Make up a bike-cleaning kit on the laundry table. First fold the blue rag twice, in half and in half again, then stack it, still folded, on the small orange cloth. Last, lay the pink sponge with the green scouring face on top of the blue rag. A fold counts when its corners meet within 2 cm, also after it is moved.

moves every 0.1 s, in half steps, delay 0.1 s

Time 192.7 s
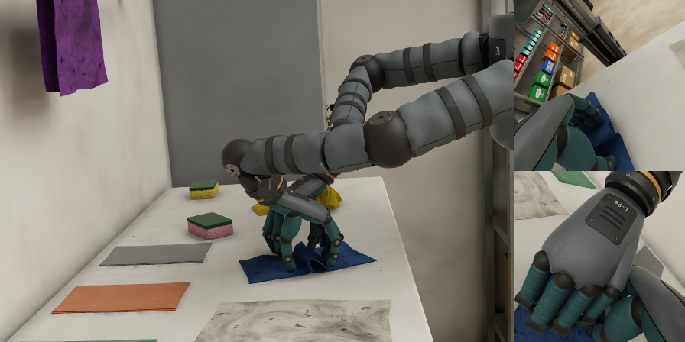C511 R511597548499600500403499476034t514522624i521571625m504571625r487572622l472573610e559525614 L517597530499600509402501478052t515487625i521419625m504420625r487419622l472417609e545540491

Li501501501
R502514501 Lt500499500
hold
Rt502502501
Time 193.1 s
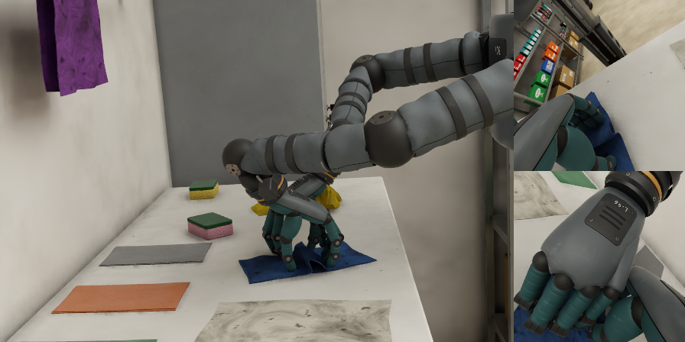C511 R511597548499600499403499475035t514521624i521571625m504571625r487572622l472573610e559525614 L517597530499600509402501478052t515487625i521420625m504420625r487419622l472417609e545540491

Lt500499499
hold
R504514501
Rt501505500i500498500m500498500r500498500l500498500 Lt500497500i500502500m500502500r500502500l500502500
Rt501507500i500496500m500495500r500495500l500495500 Lt500495500i500505500m500505500r500505500l500505500
L503510497r500505500
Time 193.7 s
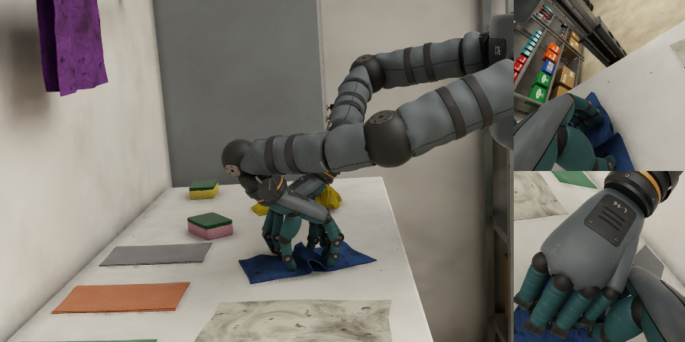C511 R511597548500600499403499476033t514522625i520570625m504570625r487571622l472573610e559525614 L517597530500600509402502479050t515486624i521420625m504420625r487420622l472418609e545540491

Rt501502499i501495500m500495500r500495500l501495500 Lt500495500m500505500r500505500l500505500
Ri501495500m500495500r500495500l501494500 L501512498i500505500m500505500r500505500l500505500
Rm500495500r500495500l500494500 Lt500496500m500505500r500506500l500505500
Ri500495500m500495500r500495500l500494500 Lm500505500r500506500l500505500
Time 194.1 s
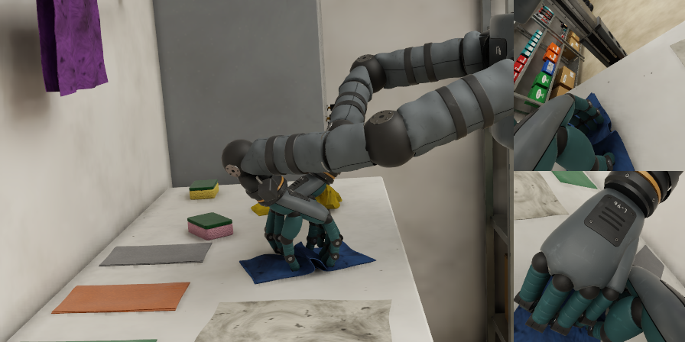C511 R511597548499600500403499476026t515523624i521564625m504564625r487564622l473566610e559525613 L517597530500600510402502479042t514482624i521422625m504427625r487426622l472425609e545540491

R506516502t500500501i500495500m500495500r500495500l500494500 Lt501496500i500505500m500505500r500506500l500505500
R506516502i500495500m500495500r500495500l500494500 Lm500505500r500506500l500505500
Ri500495500m500495500r500495500l500494500 Lt501496500m500505500r500506500l500505500
Ri500494500m500495500r500495500l500494500 Lt501496500i500505500m500505500r500506500l500505500
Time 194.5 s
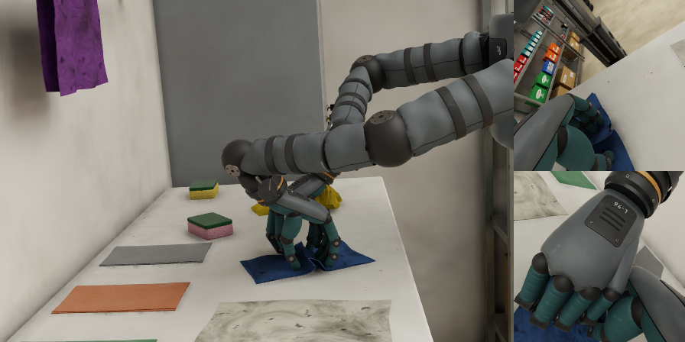C511 R511597548499600499403499475022t515523625i521560626m504559625r487558622l472558610e559525614 L517597531500600510402502479036t515479624i521424625m504433625r487433622l472431609e545540492

Ri500494500m500495500r500495500l500494500 Lm500505500r500506500l500505500
R506518502i500494500m500494500r500494500l500494500 Lt500496500m500505500r500506499l500505500
Ri500493499m500494499r500494500 Lt500496500i500504500m500505500r500506499l500505500
Ri500493499m500494500r500494500l501497499 Lt500496500i500504500m500505500r500506499l500505500
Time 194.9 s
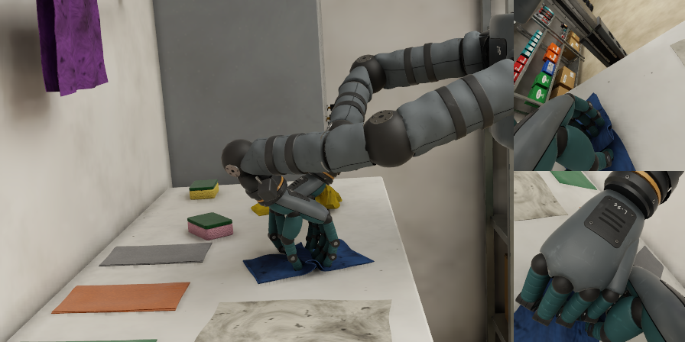C511 R511597548499600499403498476017t514522625i521554626m504554626r487552622l472551610e559525613 L517597531500600510402502479028t515477624i521428625m504438625r487439622l472437609e545540492

Ri500494498m500494499 Lt501495500i500504500m500506499r500506500l500505500
Rm500494500 Lt501495500i500503500m500506499r500505500l500505500
R507516503t502521495i499493497m500496497 Lt501495500i500503501m500506500r500506500l500506500
Rt504537487i498486494m501492495 Lt501494500i501503501r501507499l501506500
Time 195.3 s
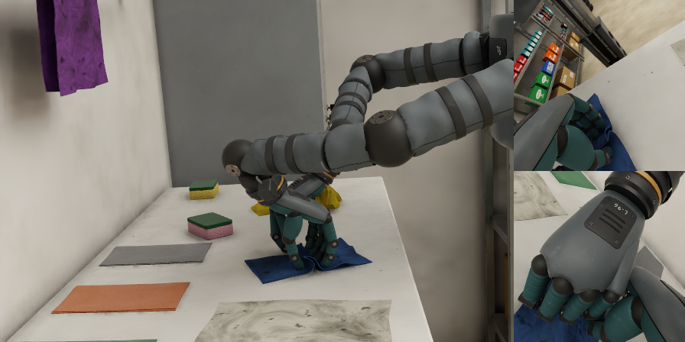C511 R511597548499600499403499475010t515523625i521547624m504549626r487547622l473549609e559525613 L517597531500600510402502479020t514474624i520432625m504444625r487444622l472443609e545540491

R506516502t506548477i497480489m501490493 Lt501493500i501503501m500506500r501507499l501506500
Ri497479488 Lt501493500i501504500m500507499r501507499l501505500
R503516503t505542478i498477487m500489494 L499512494t500493500i500504500m500507499
Ri497477487 Lt500492499i500504500
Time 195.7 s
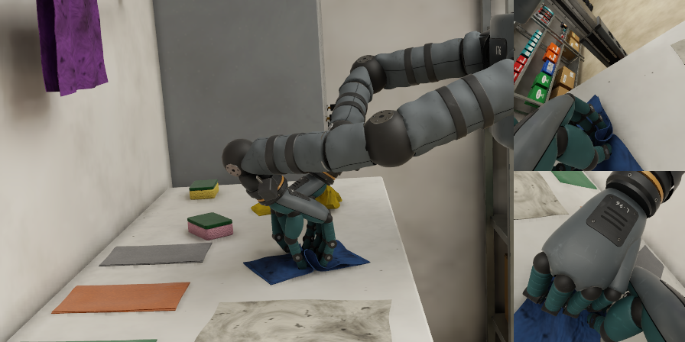C511 R511597548499600499403499476000t516532623i521548625m506548624r487547622l473549609e559525614 L517597531500600510402502479011t515469625i521437625m503449626r488450622l473450610e545540491

R504516501i497476487 Lt500497499i500503500
Rt505542478m499488494 Li500503500m501502499r500502499
Li500503500
Rm500487494 L501514496
Rt505543477 Li500503501
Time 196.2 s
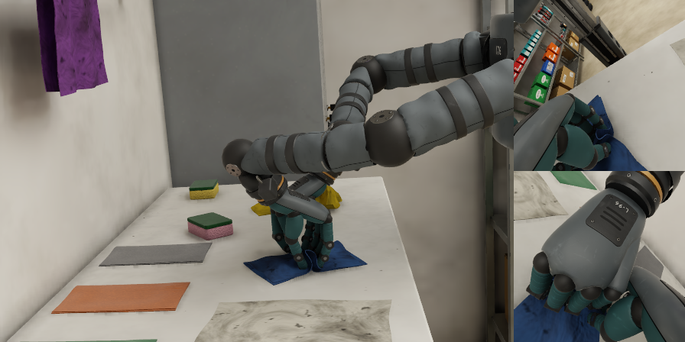C511 R511597548498600499403498475000t516533623i521548625m505548625r487547622l473549609e559525614 L517597531500600510402502479006t514468625i521442625m504451626r487452622l473451609e545540492

Lt502483495i500504498m500505497r500499500l500499500
Lt504467487i499512495m501509495
R505518504 Lt507455476i499519490m502514493r500501500
L501512496m502514492r500501500
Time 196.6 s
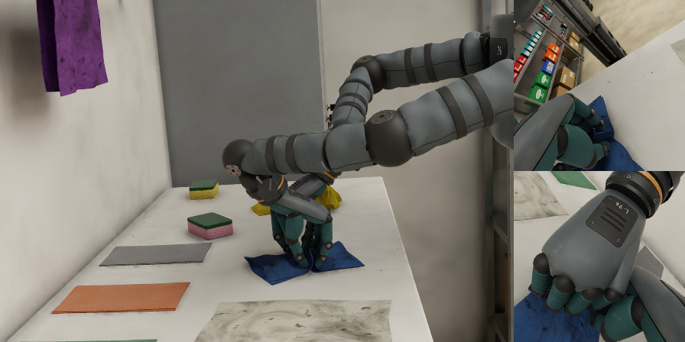C511 R511597548498600499403498475000t516532624i521548625m503546625r487547622l473549609e559525613 L517597531500600510402502479000t514464624i520447623m504451626r487451622l473450609e545540492

R505516504 Ll500501500
Lt507459476i499517492r500502499
Lt507459476
Lm502515492
Li500518491
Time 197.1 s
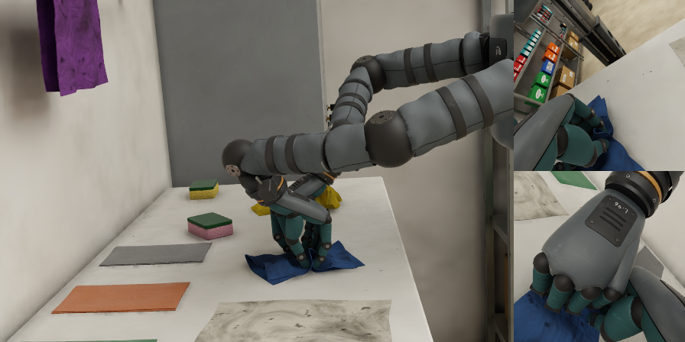C511 R511597548498600499403498475000t516532624i521548625m503546625r487547622l473549609e559525614 L517597531499599510402502479000t514462624i520447623m503450626r487452622l473451609e545540491

Li500518491
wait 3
L504514495
hold
hold
L504512495
hold
L503514497497498497500
hold
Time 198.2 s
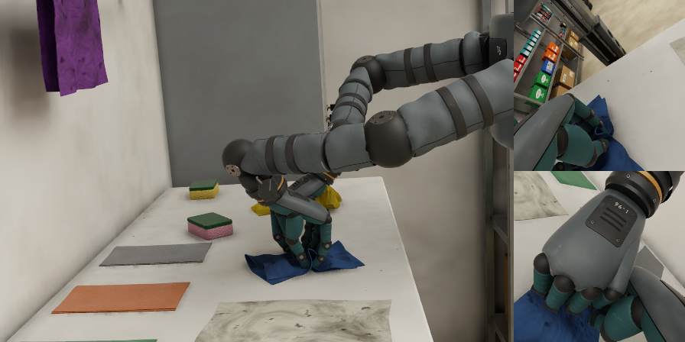C511 R511597548498600499403498475000t516532624i521548625m503546625r487547622l473549609e559525614 L517597531499599510402502479000t514462624i520447623m504450626r487452622l473451609e545540492

L504512495
hold
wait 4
R505506504498500499500 L504500495
R506490502 L503486497497500500500
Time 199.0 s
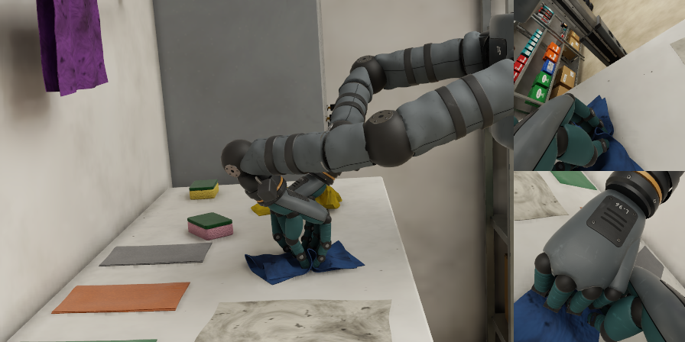C511 R511597548499600499403498475000t516532624i521548625m503546625r487547622l473549609e559525614 L517597531500600510402502478000t514462624i520447623m504450626r487452622l473451609e545540491

R502466501496500502500t505544477m502488493 L500462497497500503500
R500446500 L503444497499498507500
R504460498497498503500 L505460497
L504486498499500502500t507459476m501516491
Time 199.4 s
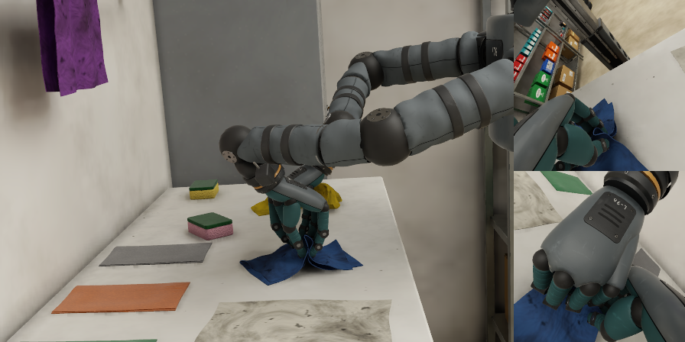C511 R510589548498600497403497475000t516533624i521548625m504547626r487547622l473549609e560522616 L516589530497600509402499478000t514462624i520447623m504450626r487452622l473451609e545538487

hold
hold
hold
L506500499
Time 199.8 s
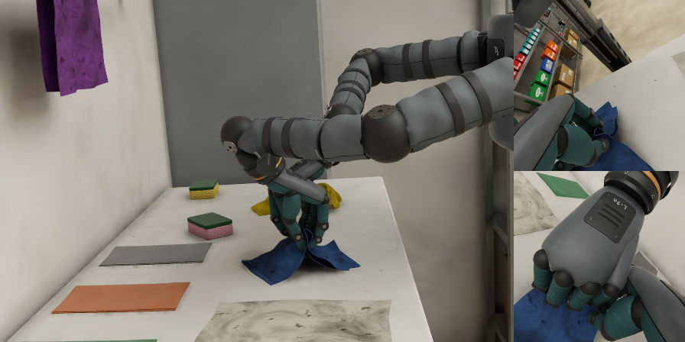C511 R510589548497600496403497475000t516533624i521549625m504548626r487547622l473549609e560522617 L515588530497600508402499478000t514462624i520447623m504450626r487452622l473451609e545537488

R507482503 L513484503501498498500
R514452509500496497500e506464515 L522454510503494497500e495476483
R521436512500490497500 L532438518503490497500e493462474
R529442516500488497500 L539444522503488497500e497472475
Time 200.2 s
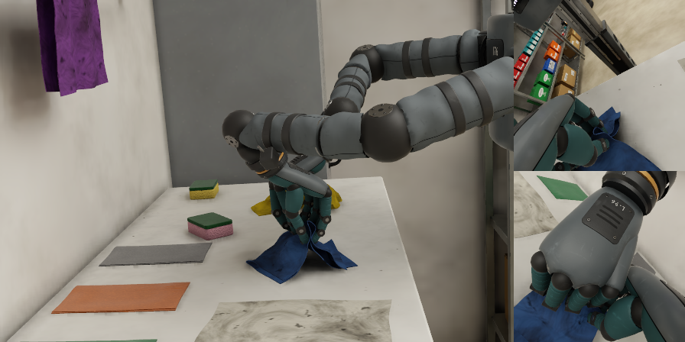C511 R512582549498600496404497473000t516533624i521549625m504548626r487547622l473549609e562515620 L518582532498600509403500475000t514462624i520447623m504450626r487453621l473451609e544533483

R535452521501484496500 L547456528504484495500
R539460524502478494500 L553462533504478495500
R544470528503474493500 L561470536501474496500
R547478528503472493500 L562478538501472496500
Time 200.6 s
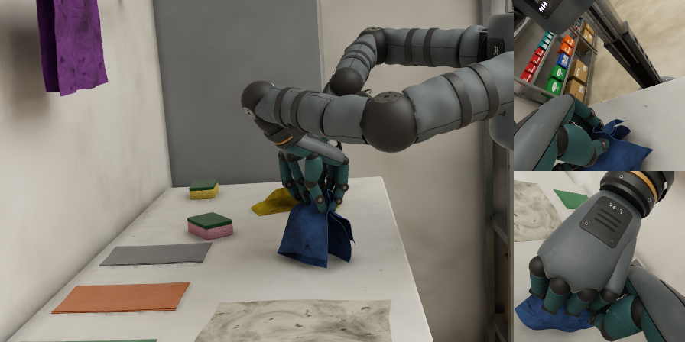C511 R520572554502600497409501459000t516533624i521549625m504548626r487547622l473549609e568509628 L529572538499599511408503462000t514462624i520447623m504450626r487453621l473451609e545533477

R545490527507474488500 L559490535505474494500
R541502526511478480500 L555500534506478492500
R524514512513484477500 L533512519506484489500
R496520492515492479500 L503520497506492489500
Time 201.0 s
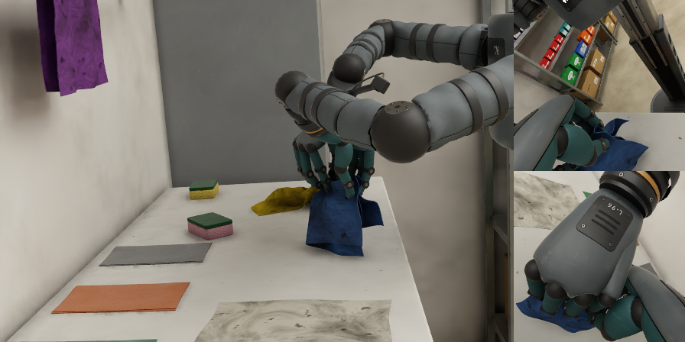C511 R529571560513599504418514444000t516534624i521548625m504548626r487547622l473549609e571506631 L541571546502599513416509446000t514462624i520447623m504450627r487453621l473451609e548537473

R471528472515496481500 L475528474506496492500
R453534457513498484500 L454534458506498492500e505506491
R451538452511500486500 L449538451505500494500
R456542456509500489500 L453542457504500495500
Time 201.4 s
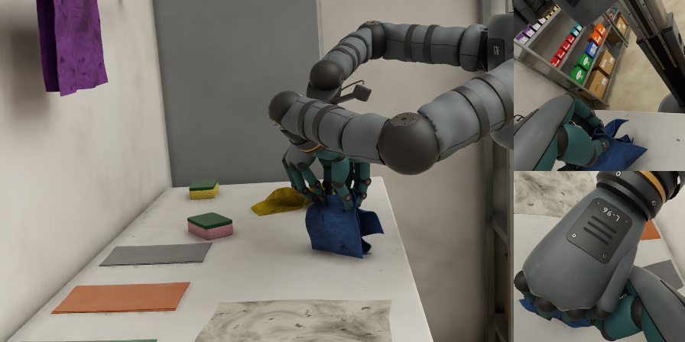C511 R522577554527595515423531444000t516534624i521548625m504548626r487547622l473549609e559510615 L534577540508598518419517444000t514462624i520447623m504450627r487453621l473451609e549539471

R461548463506500492500 L462548464503500497500
R464554468505500494500e474536427 L466554469503500497500
R470552476504500495500 L473552476
R481544485 L483546483
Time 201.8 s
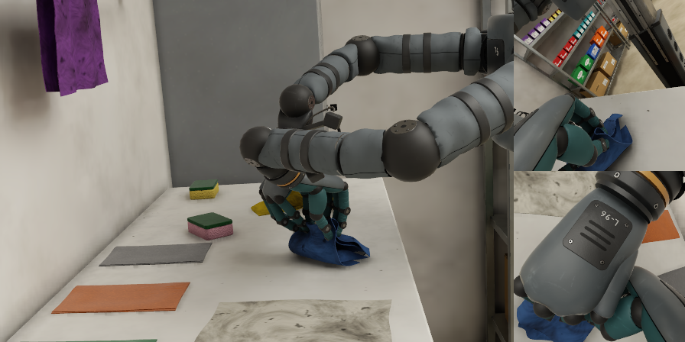C511 R513588546534592520426539445000t516534624i521548625m504548626r487547622l473549609e554517600 L525588532511597521420521444000t514462624i520447623m504450627r487453621l473451609e549542474

R491530492 L492530491
R498514499 L500512497
hold
hold
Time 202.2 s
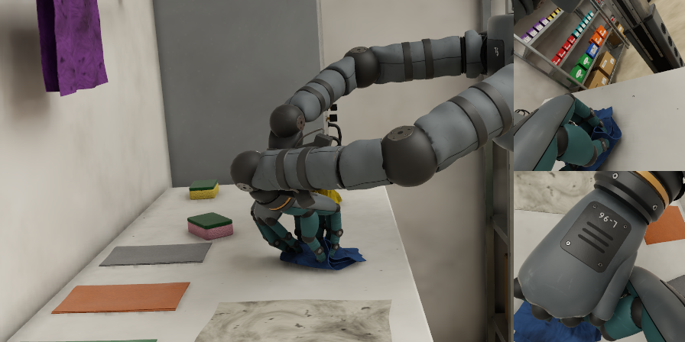C511 R511594544534592520426540445000t516534624i521548625m504547626r487547622l473549609e553520598 L523594531511597521419521445000t514462624i520447624m504450627r487453621l473451609e549543475

L503502500498500499500
hold
hold
hold
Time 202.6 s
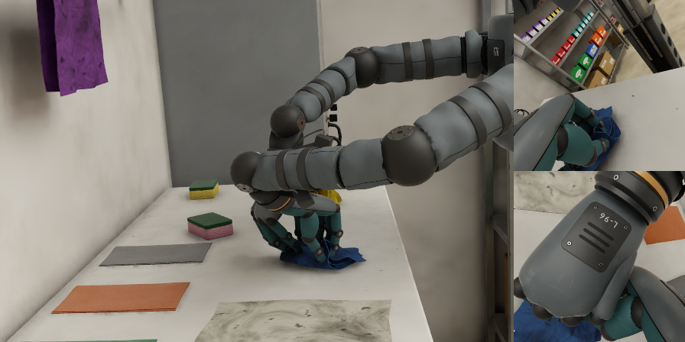C511 R511594544534592520426539445000t516534624i521548625m504547626r487547622l473549609e553520598 L523594530512597520419521445000t514462624i520447624m504450627r487453621l473451609e549544475

R502500501 L503498500
R492496491503494500500 L495494493500492500500
R484492479504484498500 L487490484500484497500
R480494471504480495500 L486492479501482496500
R478498470504480495500 L486496479503480497500
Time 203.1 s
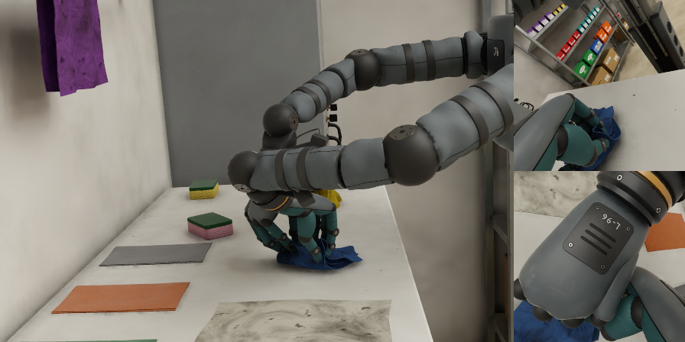C511 R508593541533591525431541441000t516534624i521548625m504548626r487547622l473549609e553521593 L521593528511597521424522439000t514462624i520447623m504450627r487453621l473451609e549543474

R479500472504482498500 L488502483501480498500
R482504475504482498500 L490506484501482498500
R491504485503488497500 L495504491501488498500
hold
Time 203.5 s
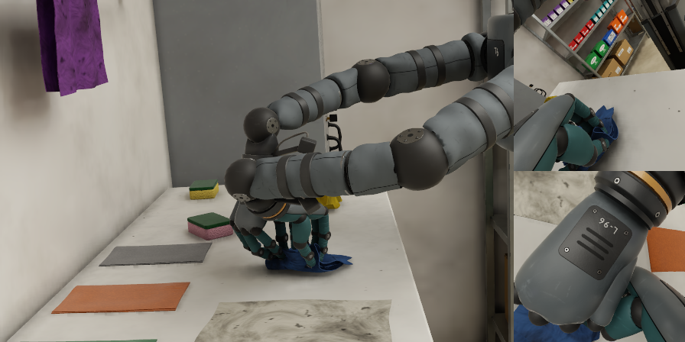C511 R502593534533589532442546433000t516534624i521548625m504548626r487547622l473549609e554526572 L517593524510597524434525429000t514462624i520447624m504449627r487453621l473451609e551544470

hold
L503498505499500502500
hold
L503500500
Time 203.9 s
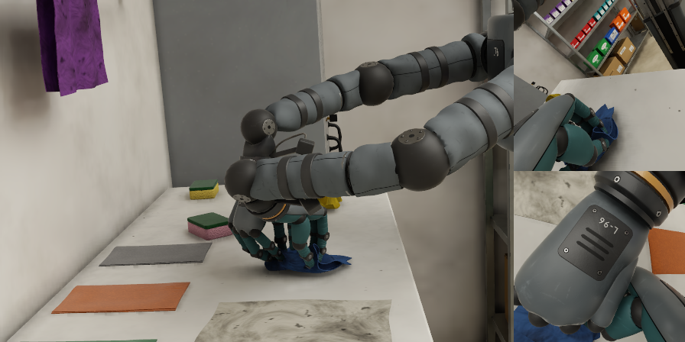C511 R502594535533589532442546433000t516534624i521548625m504548626r487547622l473549609e554526572 L517593524509597524434524429000t514462624i520447624m504449627r487453621l473451609e551544470

hold
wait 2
L505500504
hold
hold
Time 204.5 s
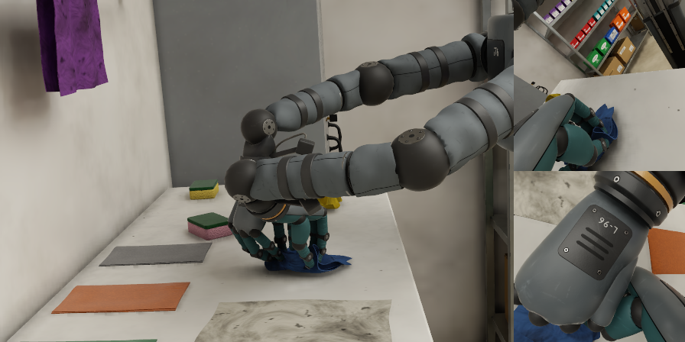C511 R502594535533589532442546433000t516534624i521548625m504548626r487547622l473549609e554526572 L517594524509597524434524429000t514462624i520447624m504449627r487453621l473451609e551544470

R511484509495502503500e496502546 L507484503499502502500
R517468514491504508500e490494585 L511468506497506503500
R516458518488506511500e493488582 L510460510497506503500
R520454519487508513500 L513454513496508505500
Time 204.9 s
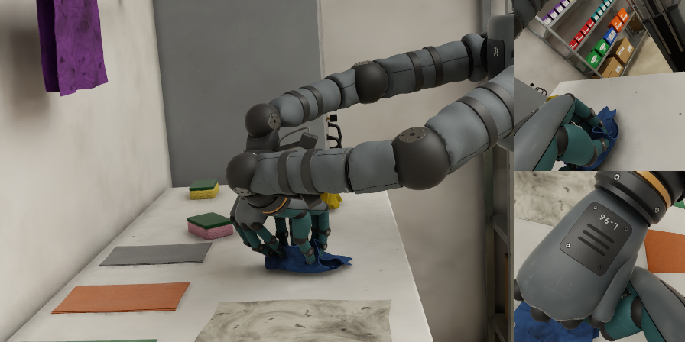C511 R504589536530591528438540432000t516534624i521548625m504548626r487547622l473549609e552525586 L518589525509597523432522430000t514462624i520447624m504450627r487453621l473451609e551542468

R525450520483512515500 L516450513495512506500e489470501
R530448524481514518500 L519450515492514509500
R531450528481514520500 L520450519491514511500
R533454529481516520500 L522452520491516511500
